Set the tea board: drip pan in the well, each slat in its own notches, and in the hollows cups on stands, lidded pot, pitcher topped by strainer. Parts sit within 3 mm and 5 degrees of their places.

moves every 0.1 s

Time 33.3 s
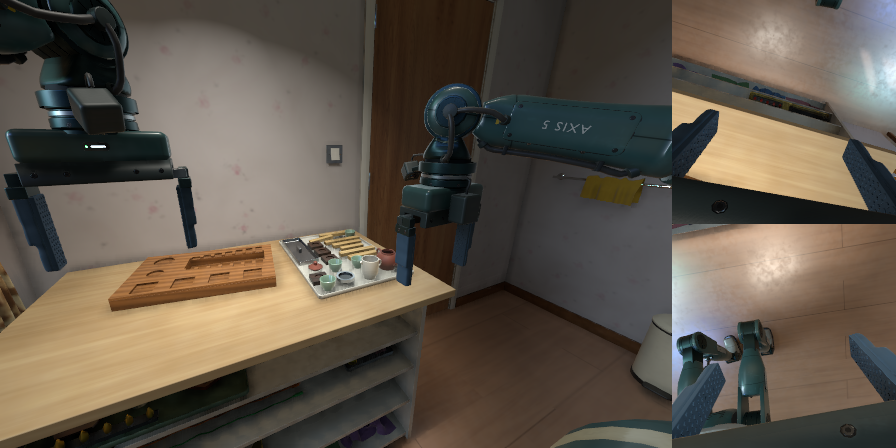C517 R537547336500600499587500550110e600507298 L444530317500600500413500451110e424489245 E470517

hold
R500497500 L500497500
R500490500e500491500 L500490500e500491500
R500482500e500482500 L500482500e500482500
R500477500e500477500 L500476500e500477500
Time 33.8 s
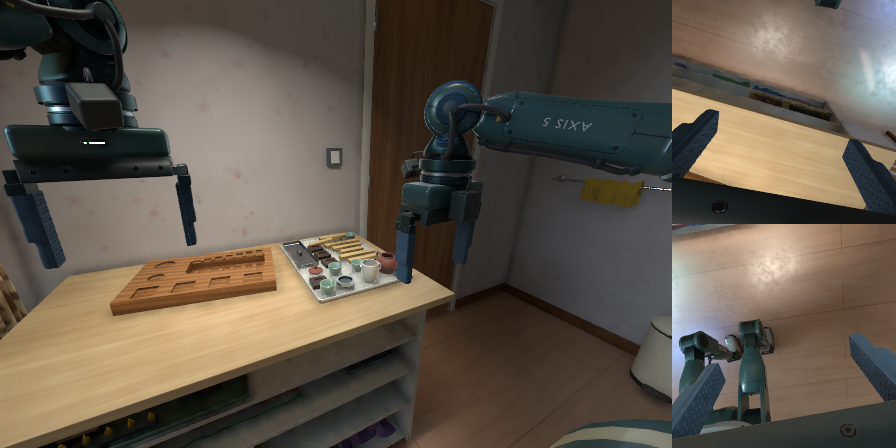C517 R537546336500600499587500550110e600508298 L444529317500600500413500451110e424490245 E470517

R500476500e499477500 L500476500e501478500
R500479500e500479500 L500479500e500479500
R500486500e501483501 L500486500e498481499
hold
hold
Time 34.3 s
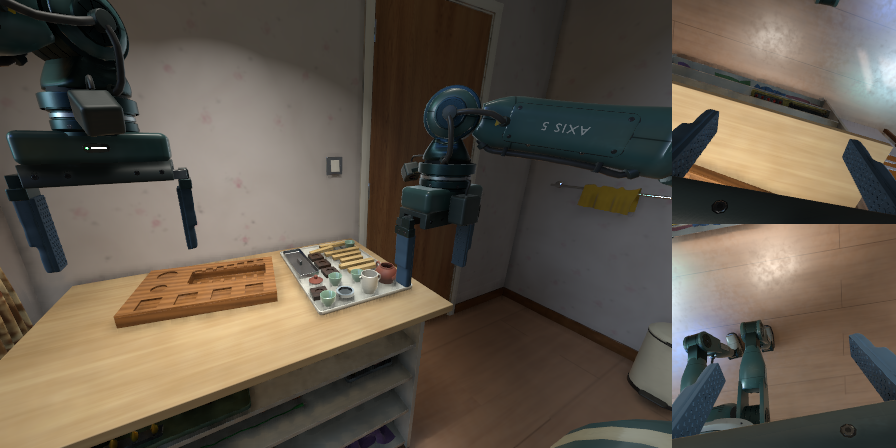C517 R537547336500600499587500550110e600507299 L444531317500600500413500451110e423489245 E470517

hold
hold
hold
L495500495500496500460
L489501489500491500460
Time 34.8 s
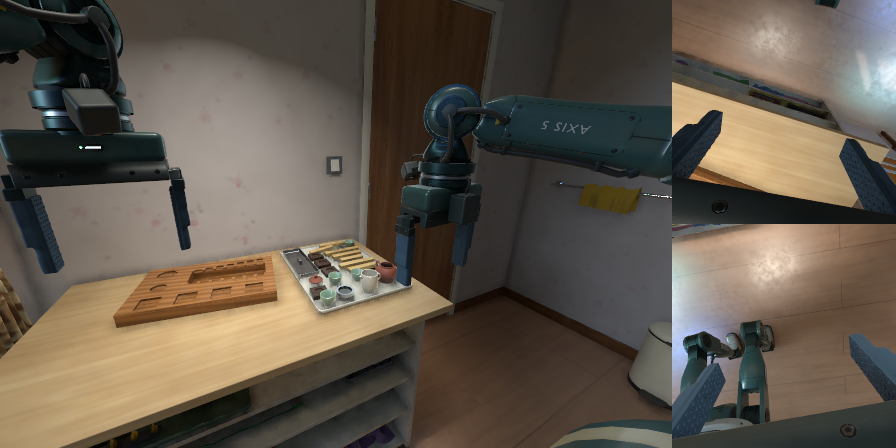C517 R537547336500600499587500550110e600507298 L443530316500600500414500449104e423489244 E470517

L483502483500486500460
L480503480500483500460
L478504478500481500460
L478504478500481500460e478501478
L479505479500481500460e474506481
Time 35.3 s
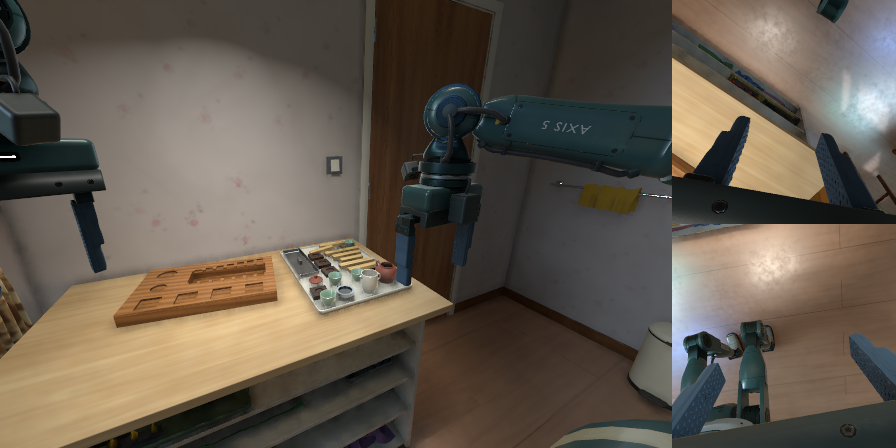C517 R537547336500600499587500550110e600507299 L432532305500600500434500425059e413487233 E470517

L479507480499481499500e478505481
L480507481499481499500e482504480
L481507481500480500500e480506481
L481508481500481500500e480508481
L481510481500481500500e479511482
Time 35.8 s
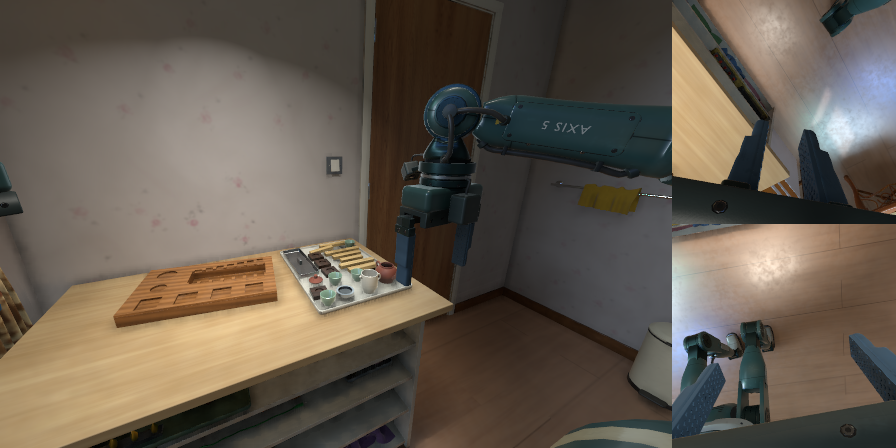C517 R537547336500600499587500550110e600507299 L420537294500600500469500405028e402490222 E470517

L481510481499481500500e483510482
L482510482499481500500e484510482
L482511482500480500500e483512482
L482511482500481500500e482515483
L482511483500481500500e483515484
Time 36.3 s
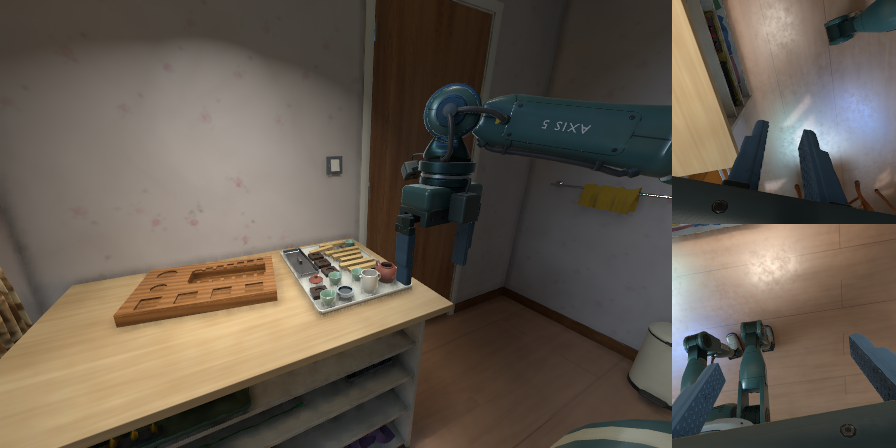C517 R537547336500600499587500550110e600507299 L410542284500600500505500400028e392497212 E470517

L482512483499480500500
L483513483499481500500
L483513483500481500500e486516483
L483513483500481500500e486518483
L483513483499480500500e487519484
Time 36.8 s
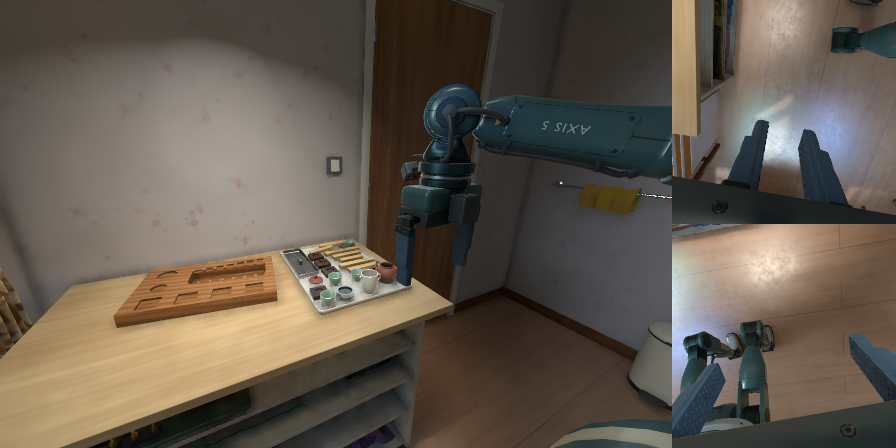C517 R537547336500600499587500550110e600507299 L402549276500600500537500407028e385505203 E470517

L484513483500480500500e488520484
L484513484500481500500
L483514483500481500500
L483514484499481500500
L483514483499481500500e492521484
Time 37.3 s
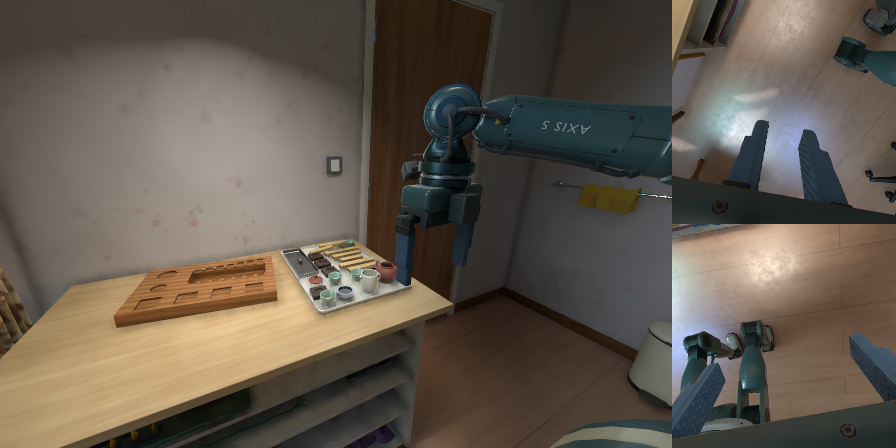C517 R537547336500600499587500550110e600507299 L392556266501600500570500429028e380514193 E470517

L483513484500481500500
L483514483500481500500
L484513484500481501500
L484513484499481500500e496520485
L483513483499480500500e496523486
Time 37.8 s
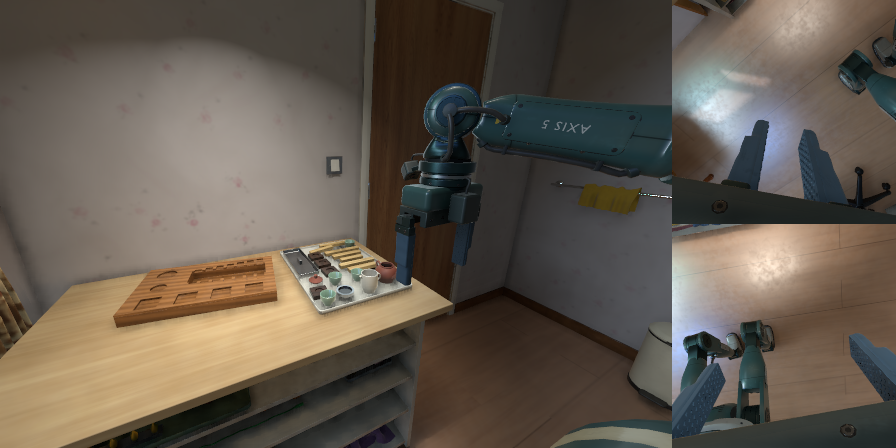C517 R537547336500600499587500550110e600507298 L383564257501600500591499459028e377525185 E470517

L483513483500480500500
L484513484500481500500
L484512484500481500500
L483512484499480500500
L483512483499480500500
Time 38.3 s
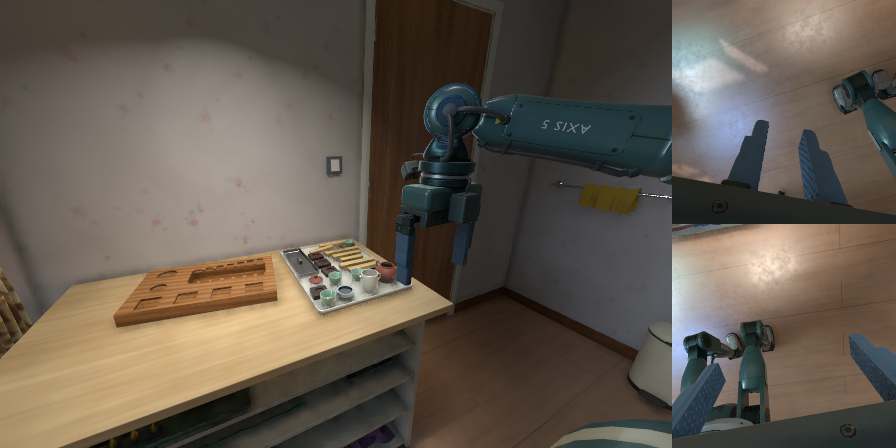C517 R537547336500600499587500550110e600507299 L374570248501600500600499495028e377536177 E470517

L483512483499481501500
L483510483500481501500
L482510483500481500500
L482509483500481500500
L483509483499481500500
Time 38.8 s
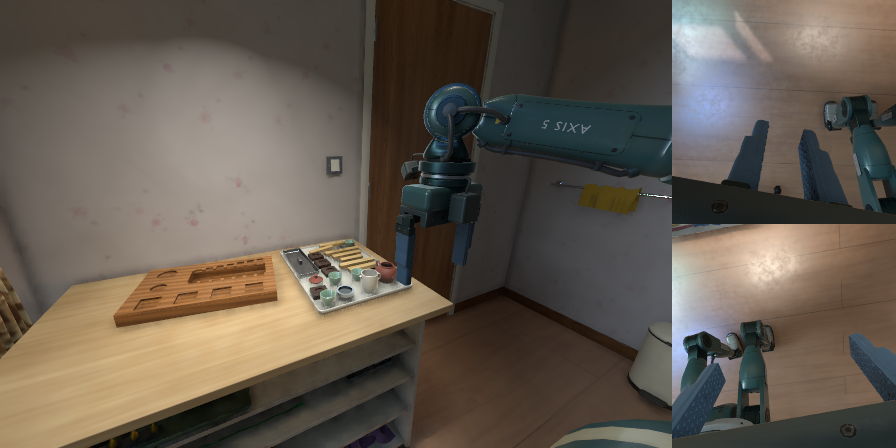C517 R537547336500600499587500550110e600507299 L364575239500600500595500530028e378546170 E470517

L483508483499481500500
L482508482500480500500
L482506482500481501500
L481506482500481501500
L482505482499481500500
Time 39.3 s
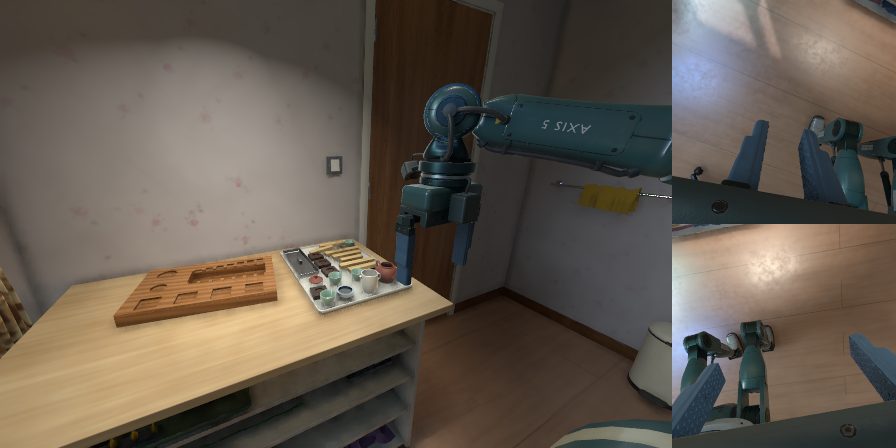C517 R537547336500600499587500550110e600507298 L354579229500600500578500562028e381553165 E470517

L481505481499480500500
L481503481500480500500
L481502481500481500500
L480501481500481500500
L479501480499481500500e503499495
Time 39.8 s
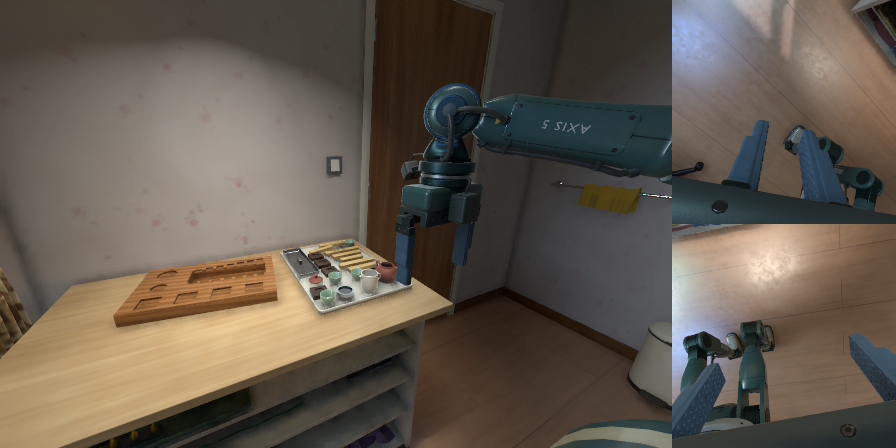C517 R537547336500600499587500550110e600507299 L345580220500600500554499584028e383557163 E470517

L479501479499480500500
L479500479499481501500
L478500479500481501500
L478500479500482500500
L481500481500484500500
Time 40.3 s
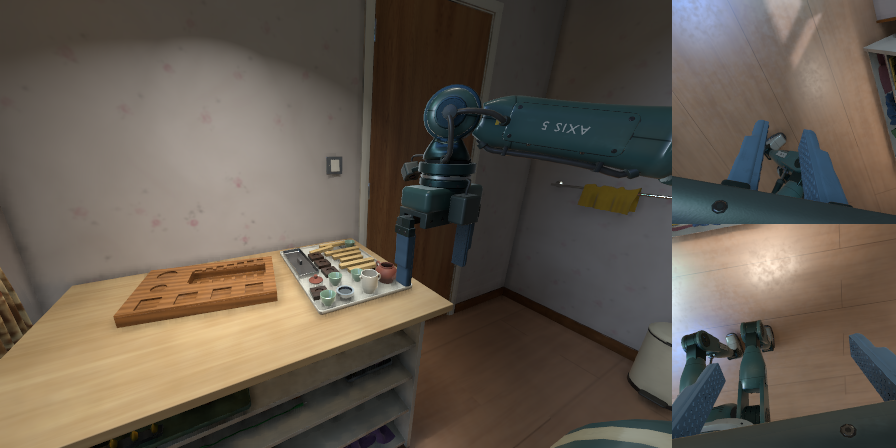C517 R537547336500600499587500550110e600507299 L332581208501600500518500598028e383557161 E470517

L485500485499488501500
L491500492499493501500
hold
hold
hold
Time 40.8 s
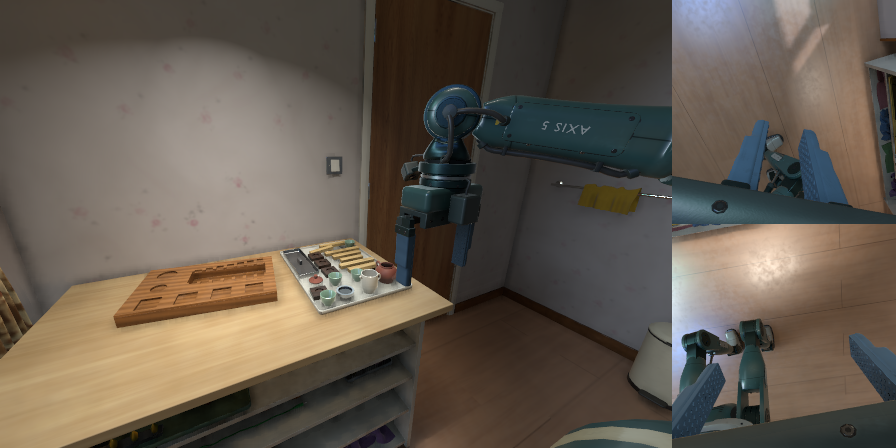C517 R537547336500600499587500550110e600507299 L329581205500600500509500600028e383556162 E470517

B502499498
B508496492
B516493483
B525488473
B533484465
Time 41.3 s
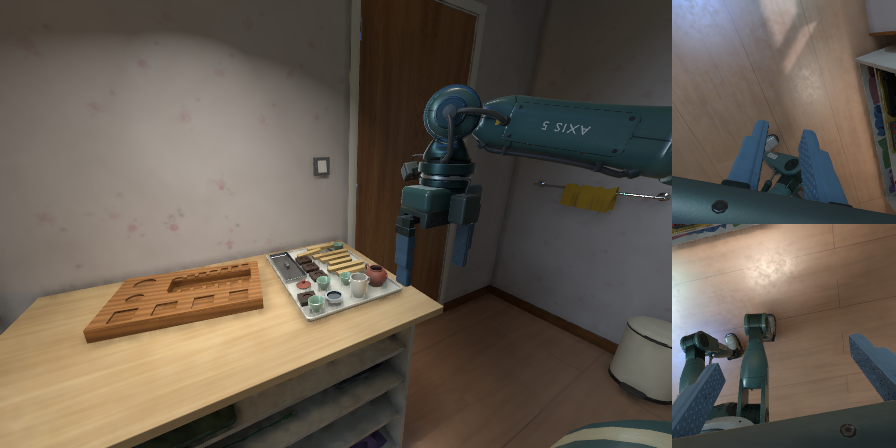C517 R537547336500600500587500550110e599507298 L329581205500600500509500600028e384556158 E470517

B540480457
B546477451
B551474445
B555471439
B558469435
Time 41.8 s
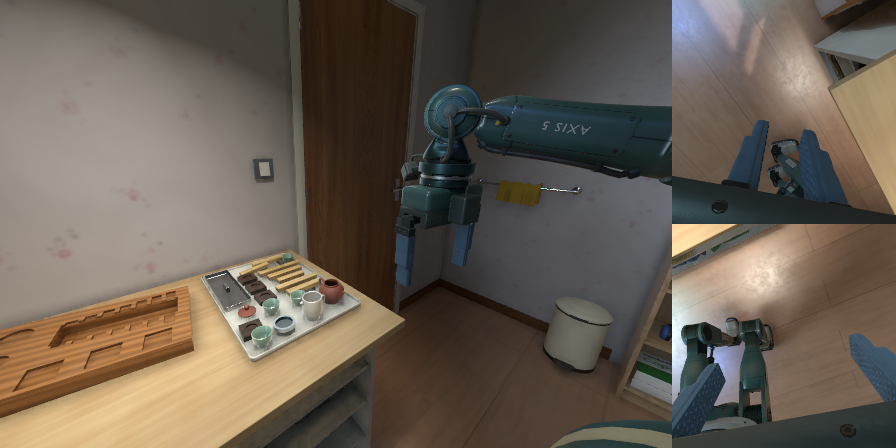C517 R537547336500600500587500550110e600507299 L329581205500600500509500600028e383556162 E470517

B560468434
B562467433
B561468434
B560469435
B556470438
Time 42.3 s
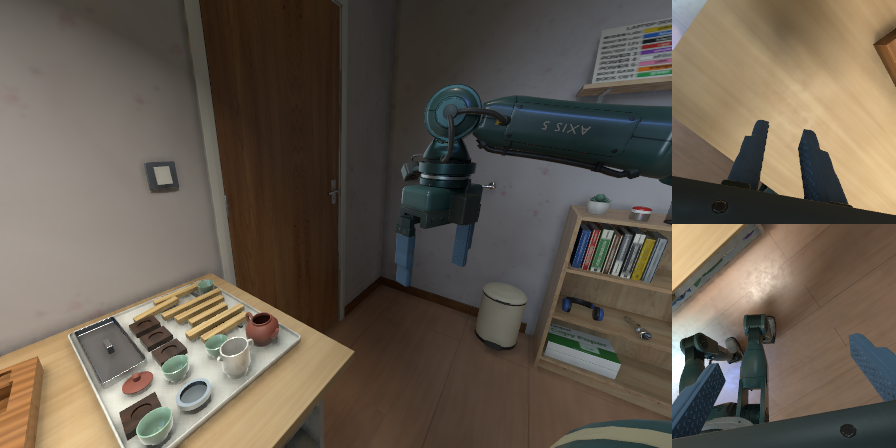C517 R537547336500600499587500550110e599507297 L329581205500600499509501600028e385556155 E470517

B553472441
B549474446
B543478453
L500500498501500500500 B536482461
B529486469
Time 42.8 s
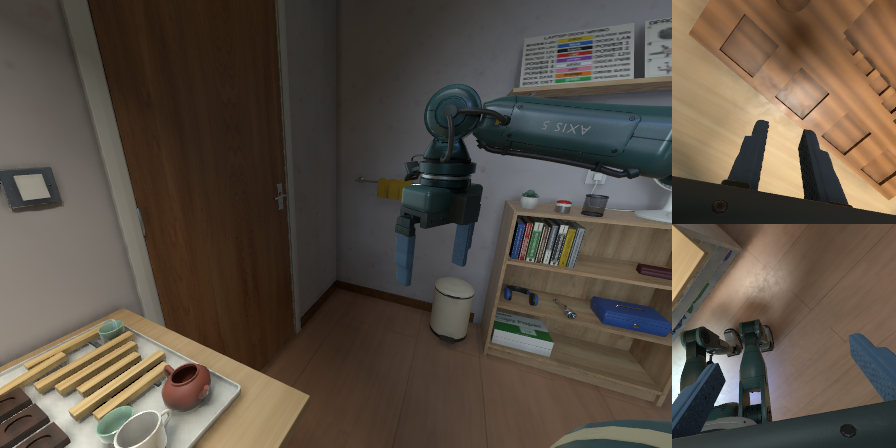C517 R537547336500600499587500550110e599507298 L329581205500600500509500600028e384556158 E470517

L500500499 B522490476
B514494485
hold
hold
B500500499
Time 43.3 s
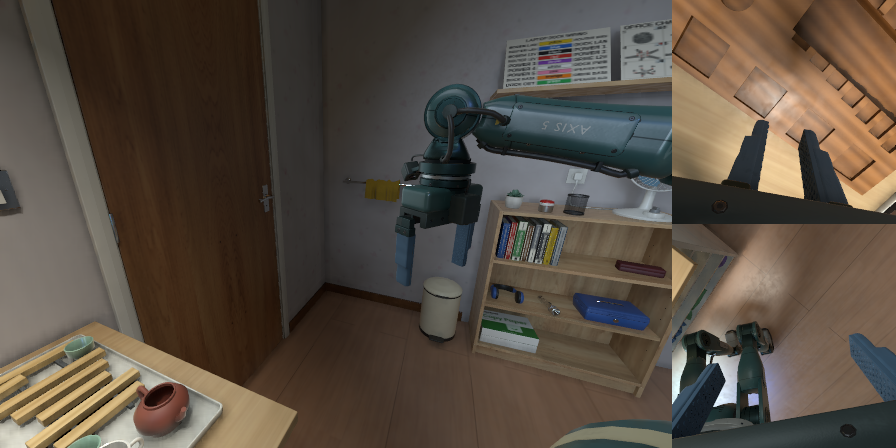C517 R537547336500600499587500550110e600507299 L329581205500600500509500600028e383556162 E470517

B502499497
B504498496
B505498496
B506497495
B506497494
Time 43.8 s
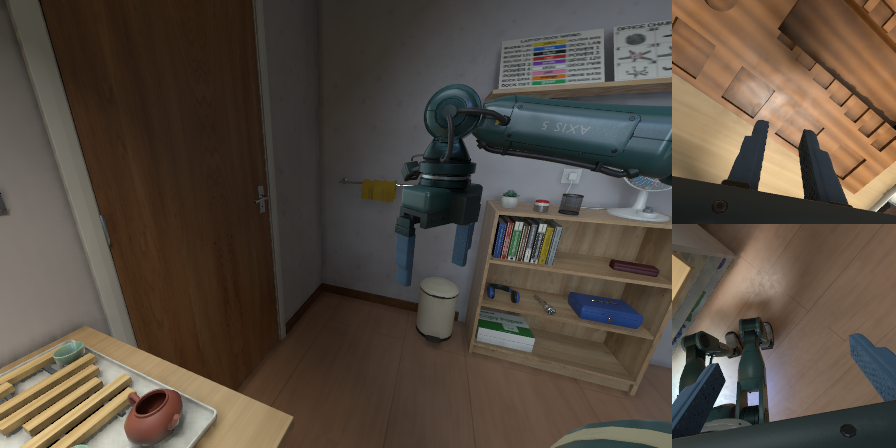C517 R537547336500600499587500550110e600507299 L329581205500600500509500600028e383556162 E470517

B507497493
B508497492
B508496491
B508496491
B509496490
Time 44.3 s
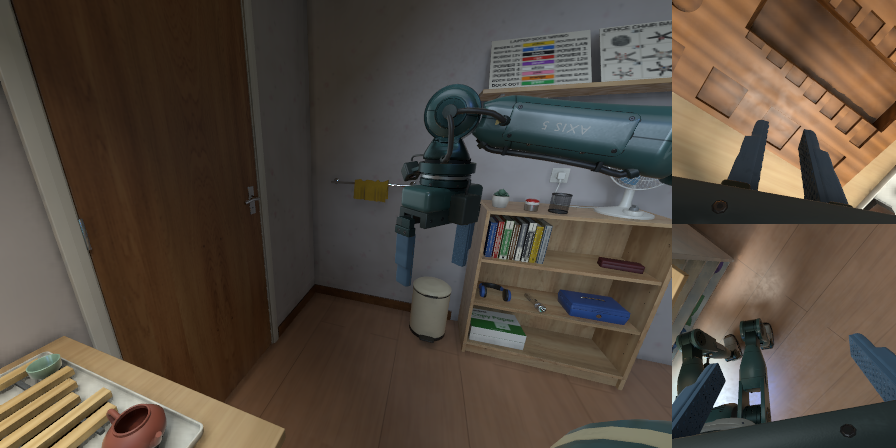C517 R537547336500600499587500550110e600507298 L329581205500600500509500600028e383556161 E470517

B509496490
B509496490
B510495490
B510495490
B510495489
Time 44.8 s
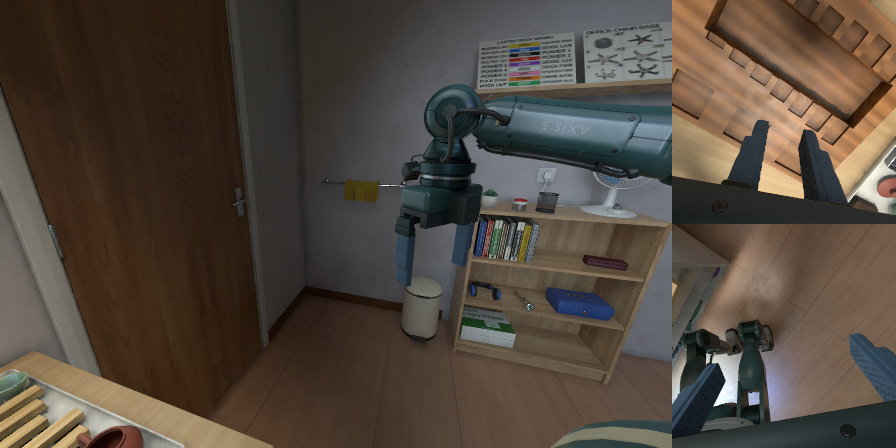C517 R537547336500600499587500550110e600507298 L329581205500600500509500600028e384556160 E470517

B510496489
B510496490
B509496491
B508496491
B508496491
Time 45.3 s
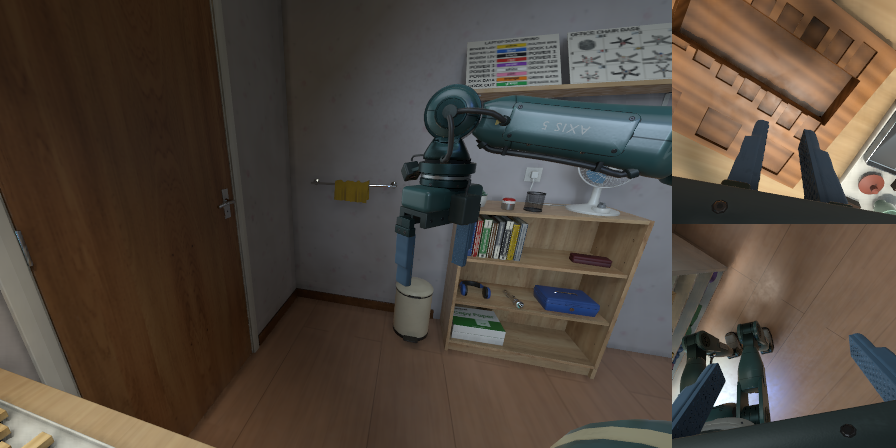C517 R537547336500600499587500550110e600507299 L329581205500600500509500600028e383556161 E470517

B508496491
B508496492
B507497493
B506498494
B505498495
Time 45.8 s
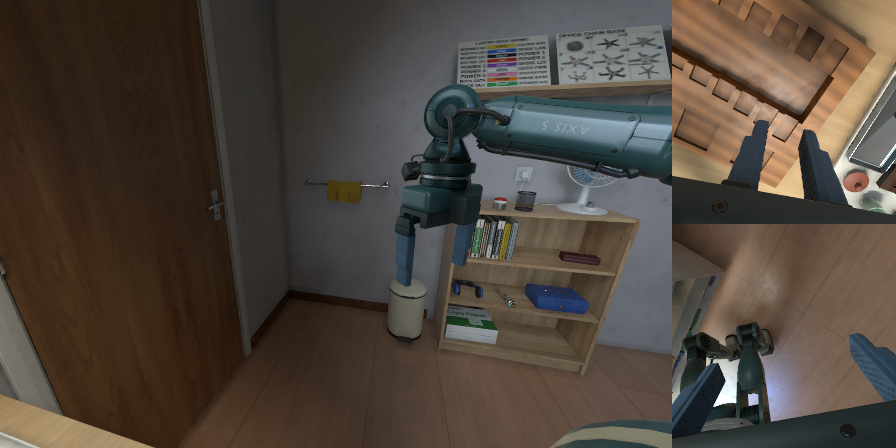C517 R537547336500600499587500550110e600507298 L329581205500600500509500600028e383556161 E470517

B504498496
B503498496
hold
hold
hold
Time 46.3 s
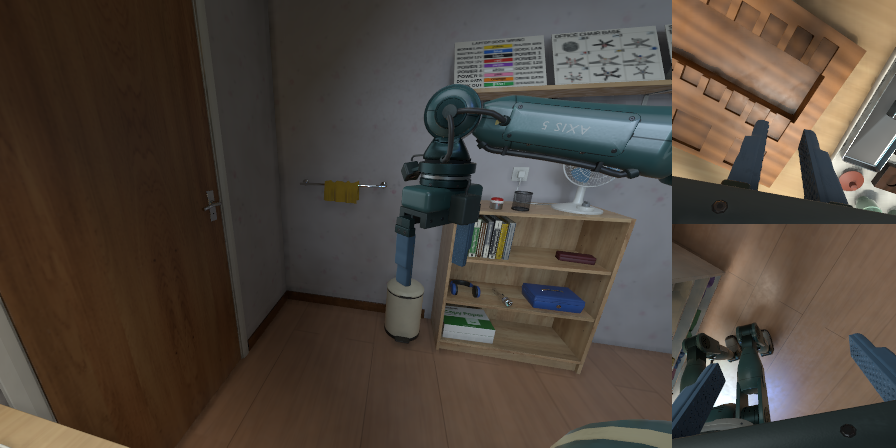C517 R537547336500600499587500550110e600507299 L329581205500600500509500600028e383556162 E470517

B501500499
hold
B501499499
B501499499
B502499498
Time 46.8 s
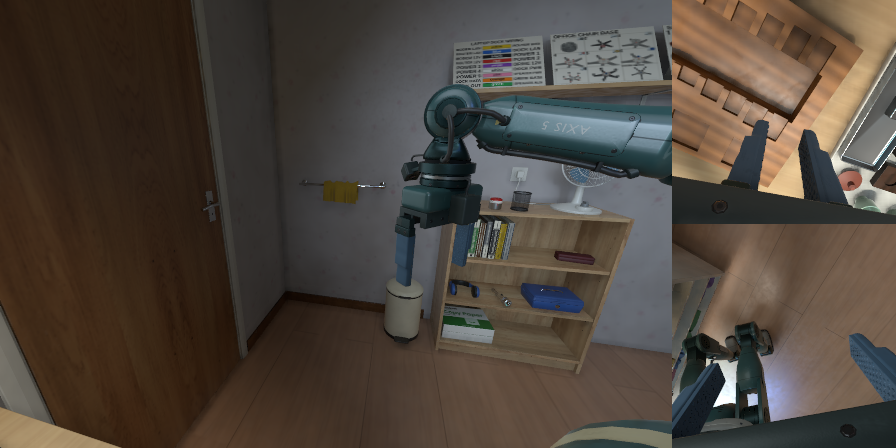C517 R537547336500600499587500550110e600507299 L329581205500600500509500600028e383556161 E470517

B502499498
B502499498
B503499497
B503499497
B503499497
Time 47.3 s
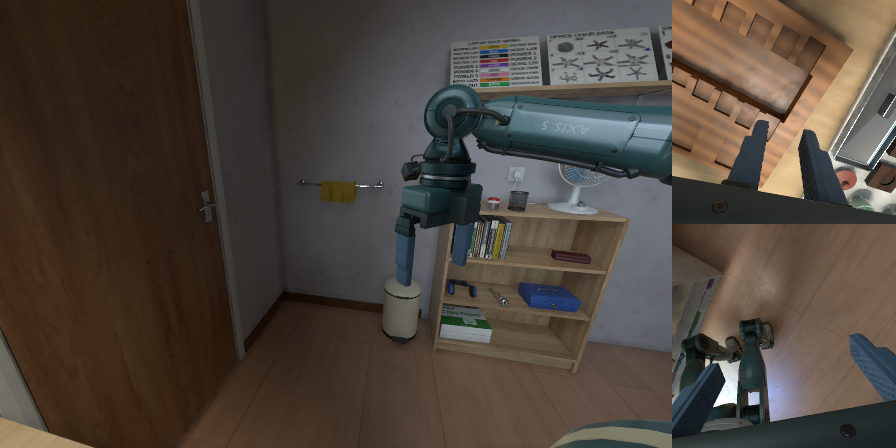C517 R537547336500600499587500550110e600507298 L329581205500600500509500600028e383556161 E470517

B503499496
B504498496
B504498496
B504498496
B504498495
